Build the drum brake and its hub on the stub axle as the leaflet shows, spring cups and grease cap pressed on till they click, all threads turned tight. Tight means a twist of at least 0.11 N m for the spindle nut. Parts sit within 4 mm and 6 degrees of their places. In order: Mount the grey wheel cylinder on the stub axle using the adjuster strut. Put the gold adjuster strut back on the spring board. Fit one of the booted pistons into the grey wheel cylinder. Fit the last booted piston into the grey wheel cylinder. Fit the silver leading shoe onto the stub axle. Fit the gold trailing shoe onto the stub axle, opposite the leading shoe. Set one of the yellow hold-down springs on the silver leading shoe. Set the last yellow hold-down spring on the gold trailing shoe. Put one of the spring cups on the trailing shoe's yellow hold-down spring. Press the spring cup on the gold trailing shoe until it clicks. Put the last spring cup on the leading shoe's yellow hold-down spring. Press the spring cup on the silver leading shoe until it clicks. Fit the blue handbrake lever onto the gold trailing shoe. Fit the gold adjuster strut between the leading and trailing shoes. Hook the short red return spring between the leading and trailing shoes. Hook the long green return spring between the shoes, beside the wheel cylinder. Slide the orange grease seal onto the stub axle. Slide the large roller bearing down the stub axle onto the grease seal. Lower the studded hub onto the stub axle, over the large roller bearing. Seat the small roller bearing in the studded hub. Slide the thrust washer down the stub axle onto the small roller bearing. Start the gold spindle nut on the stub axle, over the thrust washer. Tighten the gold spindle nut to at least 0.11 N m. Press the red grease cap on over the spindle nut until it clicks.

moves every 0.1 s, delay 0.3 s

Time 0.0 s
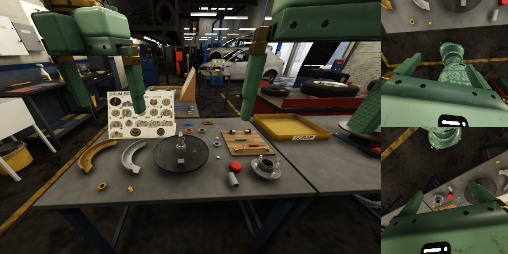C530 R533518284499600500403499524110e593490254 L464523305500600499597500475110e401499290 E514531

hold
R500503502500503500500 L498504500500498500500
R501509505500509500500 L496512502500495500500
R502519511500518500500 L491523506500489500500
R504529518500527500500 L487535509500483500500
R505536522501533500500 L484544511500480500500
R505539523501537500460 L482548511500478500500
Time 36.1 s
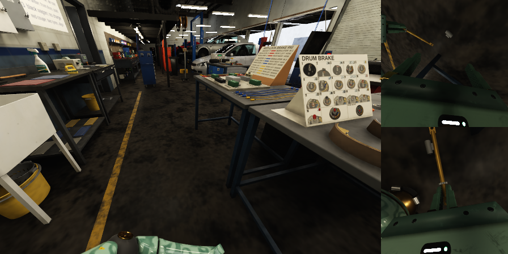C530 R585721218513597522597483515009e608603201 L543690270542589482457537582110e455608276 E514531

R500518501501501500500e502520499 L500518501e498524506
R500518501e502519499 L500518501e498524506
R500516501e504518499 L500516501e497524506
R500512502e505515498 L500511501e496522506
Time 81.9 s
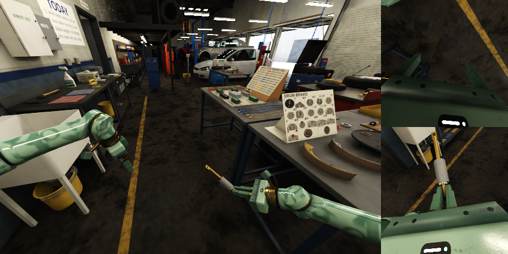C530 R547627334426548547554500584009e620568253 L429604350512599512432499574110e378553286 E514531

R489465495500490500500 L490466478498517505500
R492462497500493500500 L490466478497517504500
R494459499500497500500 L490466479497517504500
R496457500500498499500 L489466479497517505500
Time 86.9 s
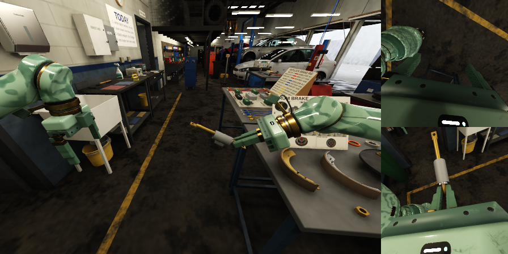C530 R535562331419554521525500597009e617527259 L418568329500600500490500599110e373540279 E514531

B498487506
B499494503
B501495501
B502488502
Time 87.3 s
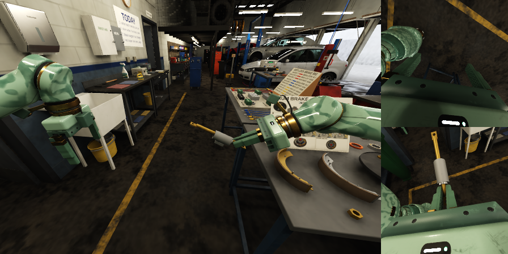C530 R535562331419554521525500597009e617527259 L418568329500600500490500599110e373540279 E514531

B503478504
B505469505
B507460506
B508452507
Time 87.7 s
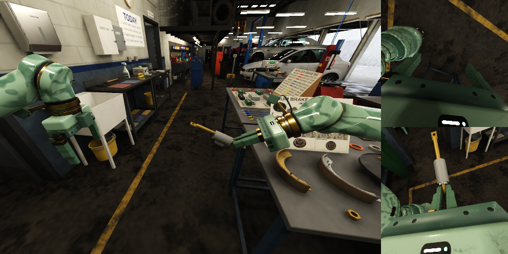C530 R536562331419555521525500597009e619527258 L418568329501600500490500599110e374540278 E514531

B508446509
B509440510
B510437510
B511433511
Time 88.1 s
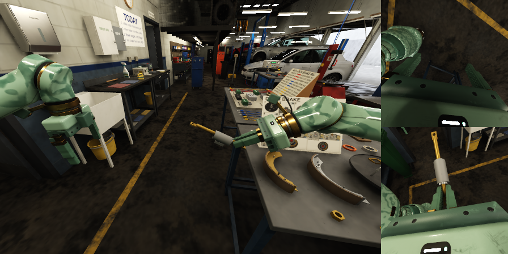C530 R536562331419555521525500597009e618527259 L418568329500600500490500599110e373540278 E514531

B511434510
B510436510
B510438510
B509443509
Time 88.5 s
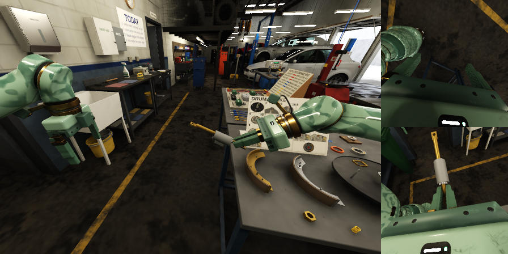C530 R535562331419554521525500597009e618527259 L418568329500600500490500599110e373540279 E514531

B508449508
B507455507
B506464506
B504473504
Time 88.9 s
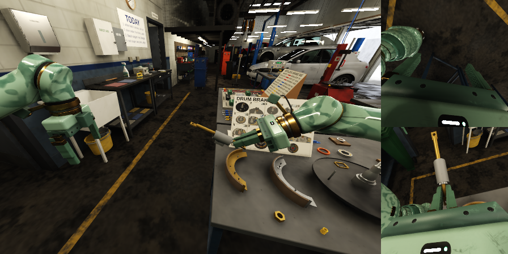C530 R535562331419554521525500597009e617527259 L418568329500600500490500599110e372540279 E514531

B502483502
hold
hold
B500499500
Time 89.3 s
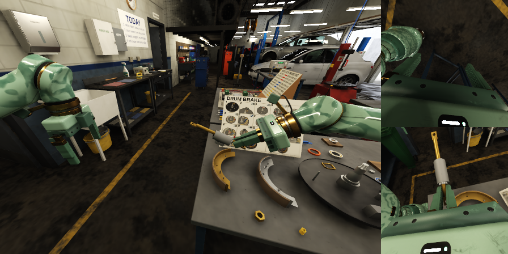C530 R535562331419554521525500597009e617527259 L418568329500600500490500599110e372540278 E514531

B501498501
B501497501
B500496501
B501495501
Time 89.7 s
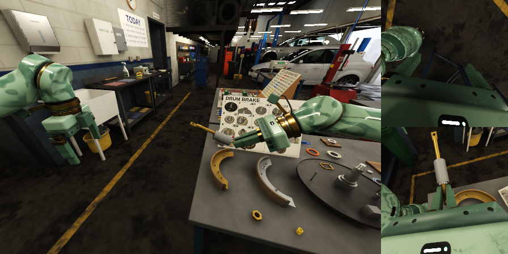C530 R536562331419555521525500597009e618527259 L418568329500600500490500599110e373540278 E514531

B501494501
B501493501
B501492501
B501492501
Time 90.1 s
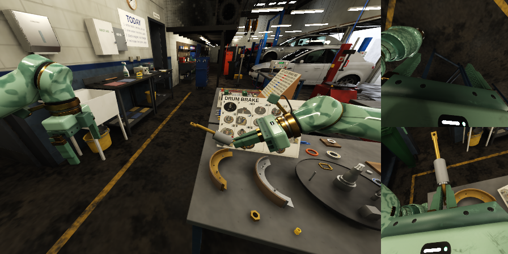C530 R536562331419554521525500597009e618527259 L418568329500600500490500599110e373540279 E514531

B501491501
B502490502
B502490502
B501490501
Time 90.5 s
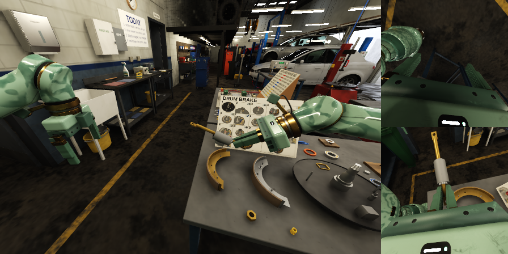C530 R535562331419554521525500597009e618527259 L418568329500600500490500599110e373540279 E514531

B501490501
B502490502
B502490502
B501490502
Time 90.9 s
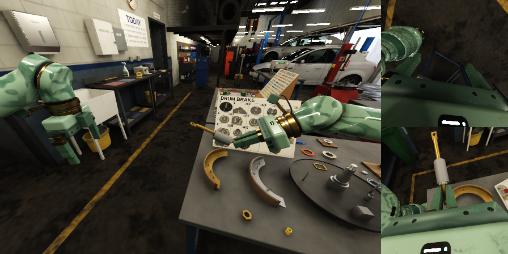C530 R535562331419554521525500597009e618527259 L418568329500600500490500599110e373540278 E514531

B501490502
B502490501
B502490501
B501491502
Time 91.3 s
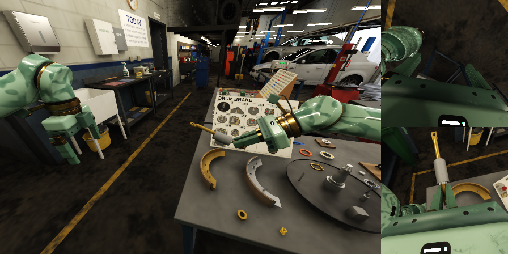C530 R535562331419554521525500597009e618527259 L418568329500600500490500599110e373540278 E514531

B501492502
R499498498 B501492501
B501493501
B501494501
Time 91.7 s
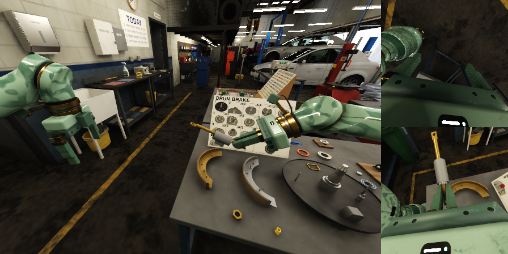C530 R535562331419554521525500597009e617527259 L418568329500600500490500599110e373540278 E514531

B501494501
B501495501
B501497500
B500498500
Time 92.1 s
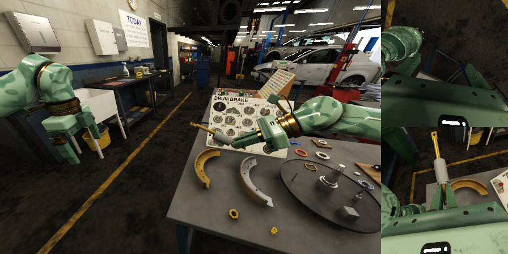C530 R535562331419554521525500597009e617527259 L418568329500600500490500599110e373540278 E514531

hold
hold
B500499500
hold
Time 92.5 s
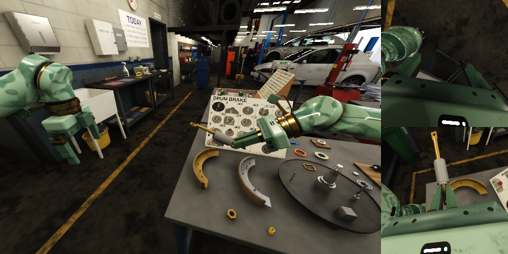C530 R535562331419554521525500597009e618527259 L418568329500600500490500599110e373540278 E514531

B501498500
B501497500
B500497501
B500497501
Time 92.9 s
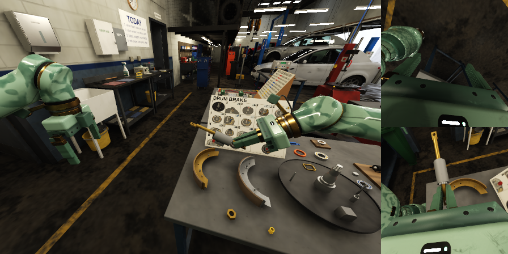C530 R535562331419554521525500597009e618527259 L418568329500600500490500599110e373540278 E514531

B501496501
B501496501
B501495500
B501495500
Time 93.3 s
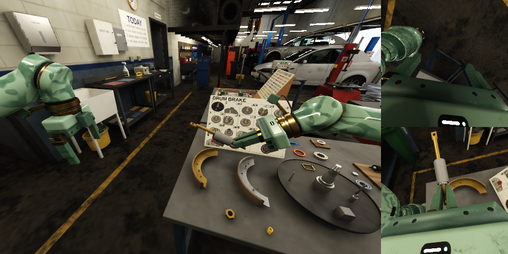C530 R535562331419554521525500597009e618527259 L418568329500600500490500599110e373540279 E514531

B500495501
B500495501
B501495501
B501495501
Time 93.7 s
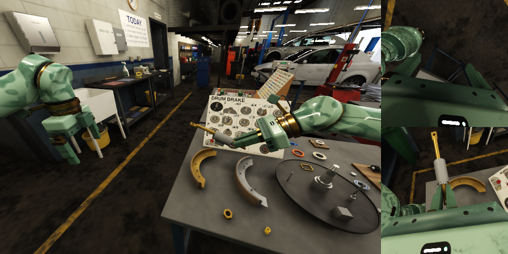C530 R535562331419554521525500597009e618527259 L418568329500600500490500599110e373540279 E514531

B501495501
B501496501
B500496500
B500496500
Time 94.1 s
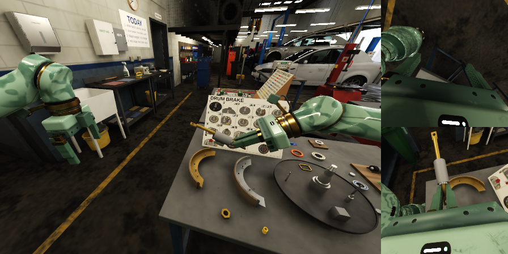C530 R535562331419554521525500597009e618527259 L418568329500600500490500599110e373540278 E514531

hold
B501498500
hold
hold
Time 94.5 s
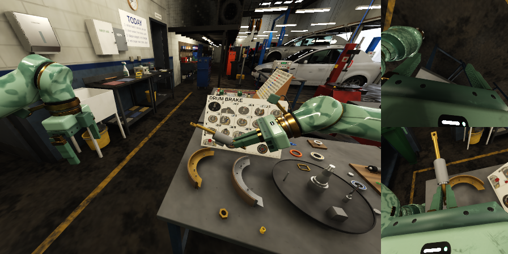C530 R535562331419554521525500597009e618527259 L418568329500600500490500599110e373540279 E514531

B500498500
B502494501
B506488501
B509480500
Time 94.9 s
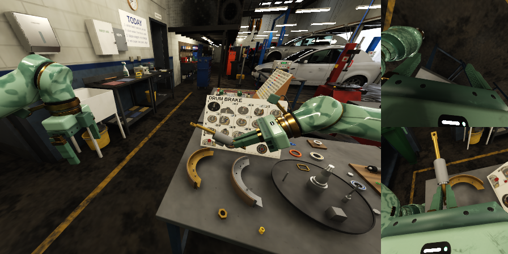C530 R535562331419554521525500597009e617527259 L418568329500600500490500599110e373540278 E514531

B512473499
B515466500
B518459500
B520454500
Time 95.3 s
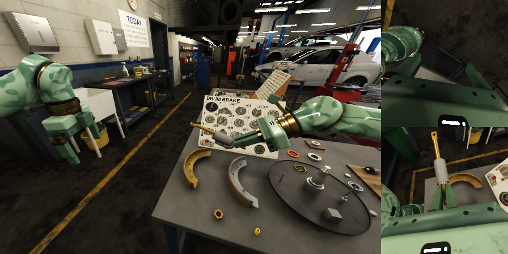C530 R536562331419555521525500597009e618527259 L418568329500600500490500599110e373540278 E514531

B522450500
B524447500
B525445500
B525444500
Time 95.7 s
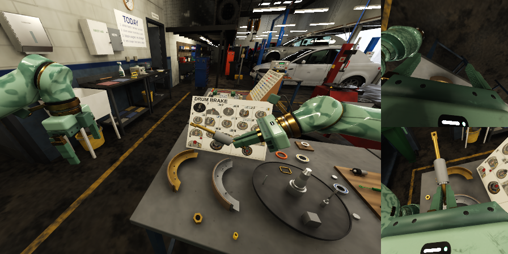C530 R535562331419555521525500597009e618527259 L418568329500600500490500599110e373540279 E514531

B525444500
B525445500
B523449500
B521452500
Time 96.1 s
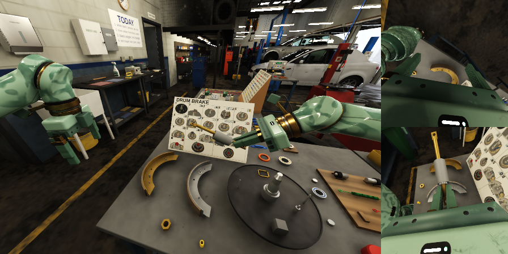C530 R535562331419554521525500597009e618527259 L418568329500600500490500599110e373540278 E514531

B520456500
B517462500
B514467500
B511475500
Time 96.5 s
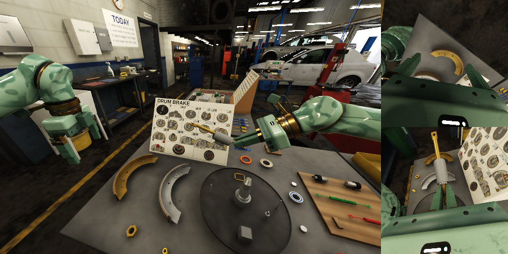C530 R535562331419554521525500597009e618527259 L418568329500600500490500599110e373540278 E514531

B508482500
B504491500
hold
hold
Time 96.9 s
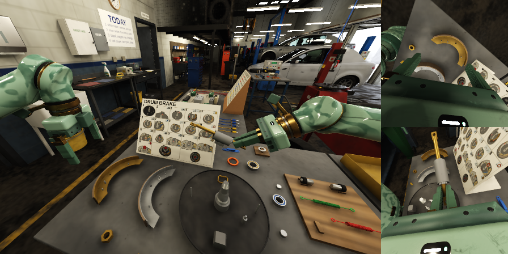C530 R535562331419554521525500597009e617527259 L418568329500600500490500599110e372540279 E514531

hold
hold
hold
hold
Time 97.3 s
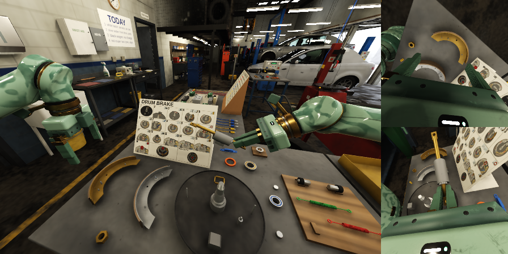C530 R536562331419554521525500597009e618527259 L418568329500600500490500599110e373540279 E514531

hold
hold
hold
hold
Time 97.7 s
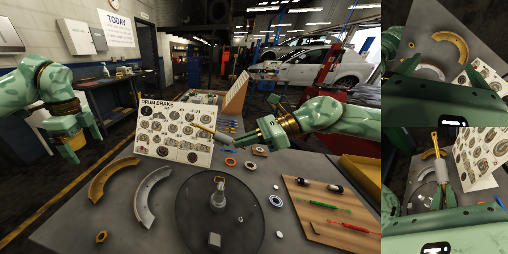C530 R535562331419554521525500597009e618527259 L418568329500600500490500599110e373540279 E514531

R502514497500500498500
R503530495499500495500
R504535494498500494500
R504535495498499493500
R504534494499499493500
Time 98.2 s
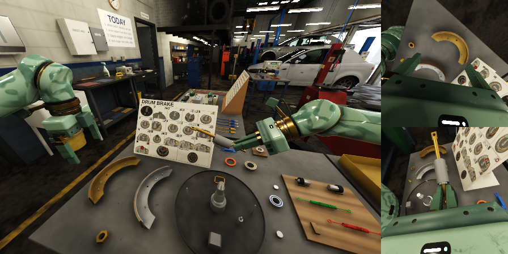C530 R536567331420557521525500597009e618528259 L418568329500600500490500599110e373540279 E514531

R504534495499500494500
R503531495499500494500e496501505
R503527496499500493500
R502522498498500493500
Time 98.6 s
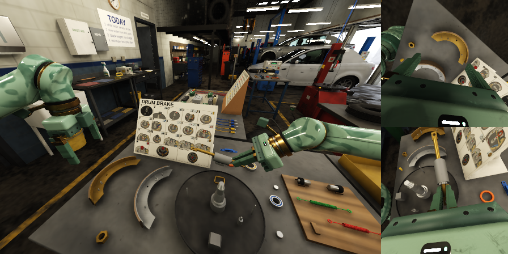C530 R538583329427566518524500597009e617530260 L418568329500600500490500599110e373540279 E514531

R501518498498500494500
R501509499499500497500
R500501499
R500499499501500500500
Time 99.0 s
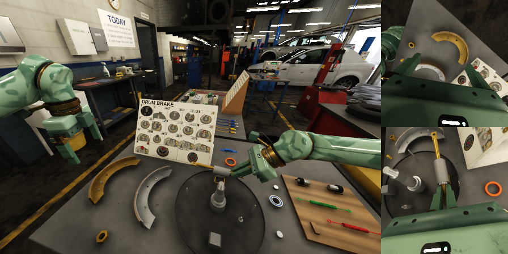C530 R539595328435574516524500597009e614530264 L418568329500600500490500599110e373540279 E514531

hold
hold
R500498500500500501500
hold
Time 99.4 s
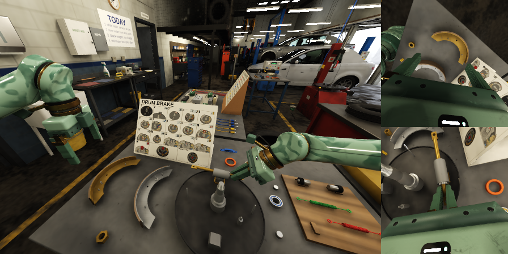C530 R539597328437576516524500597009e613530265 L418568329500600500490500599110e373540279 E514531

R500498499
hold
hold
hold
R501502499500501499500
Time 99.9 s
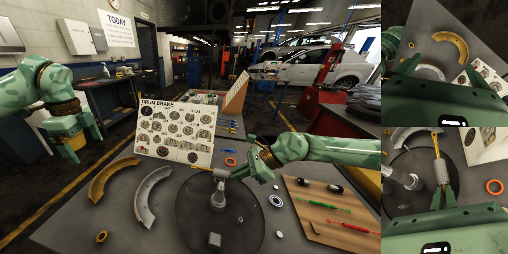C530 R539597328437576516524500597009e613530265 L418568329500600500490500599110e373540279 E514531

R501506499499502497500
R500506499499501497500
R500505500499500498500
R500504499500500499500
R500504499
